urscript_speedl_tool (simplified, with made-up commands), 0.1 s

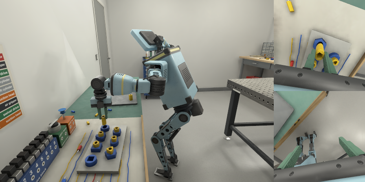R 178 197 1701, 0 100 0, 49 0 87, 110. L -212 421 768, 0 100 0, 100 0 6, 23. Base. Camera 528, -1 33 94, 100 4 0

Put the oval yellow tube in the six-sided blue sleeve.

right: speedl(in_tool([0.000, 0.000, 0.000, 0.00, 0.00, 0.00]), a=5)
right: rq_move(0)
left: speedl(in_tool([0.000, 0.000, 0.053, 0.00, 0.00, 0.00]), a=5)
left: rq_move(221)
set_base([0.000, 0.000, 0.00])
